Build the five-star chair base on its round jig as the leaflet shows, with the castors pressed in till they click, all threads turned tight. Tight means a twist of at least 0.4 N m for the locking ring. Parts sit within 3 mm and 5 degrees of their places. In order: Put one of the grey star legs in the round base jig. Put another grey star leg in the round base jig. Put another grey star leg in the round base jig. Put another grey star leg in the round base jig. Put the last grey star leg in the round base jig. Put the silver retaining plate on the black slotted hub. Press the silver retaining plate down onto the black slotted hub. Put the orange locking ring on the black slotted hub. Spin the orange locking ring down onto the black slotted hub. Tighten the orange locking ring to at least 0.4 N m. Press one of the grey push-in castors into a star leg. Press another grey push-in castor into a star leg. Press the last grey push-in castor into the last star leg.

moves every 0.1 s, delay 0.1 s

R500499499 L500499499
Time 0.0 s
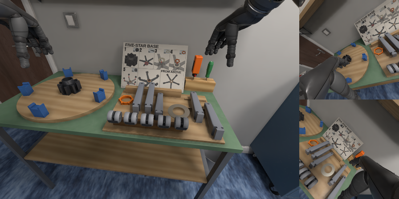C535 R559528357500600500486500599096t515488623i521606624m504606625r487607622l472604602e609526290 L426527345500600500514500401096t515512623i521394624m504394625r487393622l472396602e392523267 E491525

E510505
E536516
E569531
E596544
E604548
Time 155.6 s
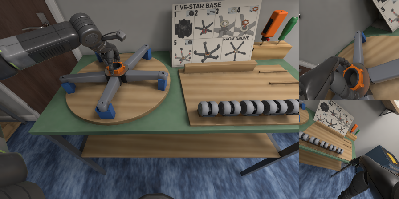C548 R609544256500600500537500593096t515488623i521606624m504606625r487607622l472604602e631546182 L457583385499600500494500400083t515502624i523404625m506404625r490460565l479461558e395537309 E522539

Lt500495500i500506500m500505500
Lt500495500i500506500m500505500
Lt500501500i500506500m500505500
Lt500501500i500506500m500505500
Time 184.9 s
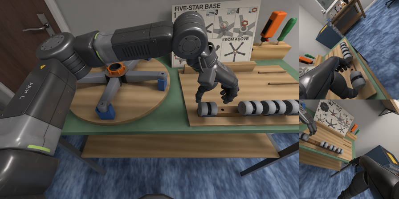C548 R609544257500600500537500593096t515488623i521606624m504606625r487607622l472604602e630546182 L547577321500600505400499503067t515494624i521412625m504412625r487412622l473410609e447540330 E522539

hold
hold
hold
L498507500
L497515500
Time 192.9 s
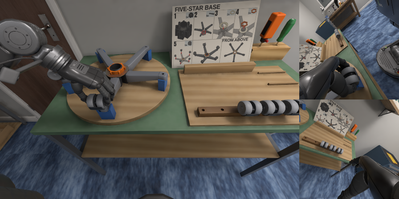C547 R610545257500600501537499593096t515488623i521606624m504606625r487607622l472604602e630547183 L457574323495600501400495503045t515483624i521424625m504423625r488423621l473427610e375550286 E522539

L499501501
L499498501
L499496500
L499496500
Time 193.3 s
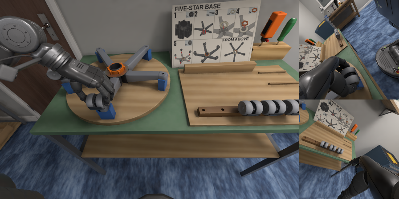C548 R610544257500600500537500593096t515488623i521606624m504606625r487607622l472604602e631546182 L456573322494600499400494503045t516483624i521423625m504423625r488423621l473427610e376550285 E522539

hold
L500497500
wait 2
Lt501479495i500511498m500507498r500503500
Lt499500500i500501500m500501500r500501500
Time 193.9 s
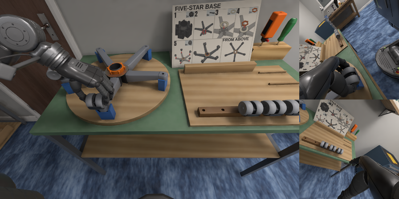C548 R610544257500600500537500593096t515488623i521606624m504606625r487607622l472604602e631546182 L456573322494600499400494503046t516483624i521423625m504422626r488422622l473427610e376549285 E522539

Lt500501500i500499500m500499500r500499500l500499500
L500499500t500501500i500498500m500498500r500498500l500498500
Lt500501500i500498500m500498500r500497500l500497500
Lt500502500i500497500m500497500r500497500l500496500
Lt500509500i500492500m500492500r500492500l500489500
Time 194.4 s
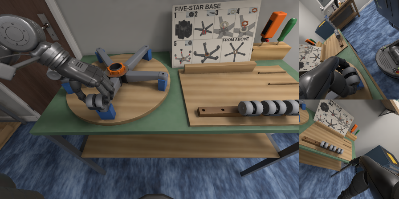C547 R610544257500600500537500593096t515488623i521606624m504606625r487607622l472604602e631546182 L456573322495600499400495503051t515486625i521420625m504420626r487420622l473425610e376549285 E522539

Lt500512500i500488500m500488500r500488500l500487499
Lt500509500i500491500m500491500r500491500l500489499
Li500497500m500497500r500496500
hold
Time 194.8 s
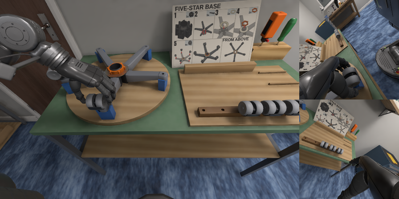C548 R610544257500600500537500593096t515488623i521606624m504606625r487607622l472604602e631546182 L456573322494600499400494503073t515497625i521409626m504409626r487409622l472410609e376549285 E522539

Ll500498499
hold
Lt500499500
hold
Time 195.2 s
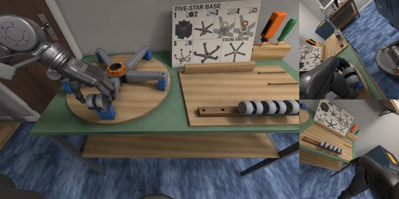C548 R610544257500600500537500593096t515488623i521606624m504606625r487607622l472604602e631546182 L456573322494600499400494503072t515497625i521410626m504410626r487409622l473411609e376549285 E522539

hold
L500492500
L500479500
L504467500500503500500
Re500501500 L512460501500507500500e515489526
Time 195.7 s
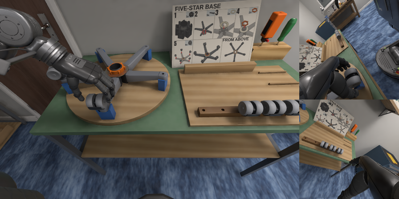C547 R610544257500600500537499593096t515488623i521606624m504606625r487607622l472604602e631546182 L457566322495600499400495504072t515497625i521410626m504410626r487409622l473411609e377549288 E522539

L521469502500512500500
L529486502500516500500
L533503502499519500500
L534509502500521500500
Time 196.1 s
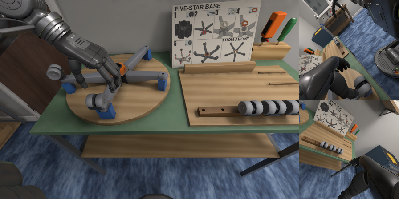C548 R610544257500600500537500593096t515488623i521606624m504606625r487607622l472604602e631546182 L465559323495600500402495520072t515497625i521410626m504410626r487409622l473411609e383545297 E522539

L534509503500521499500
L535509502500521499500
L535509503500520499500
L535509502500520500500
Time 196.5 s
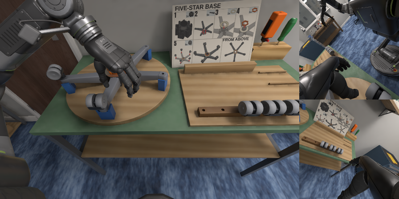C548 R610544257500600500537500593096t515488623i521606624m504606625r487607622l472604602e631546182 L480563324495600501413495549072t515497625i521410626m504410626r487409622l473411609e397544312 E522539

L534509502501520499500
L534509502501520499500
L533508503501520499500e539499522
L534508502500521500500e542498521
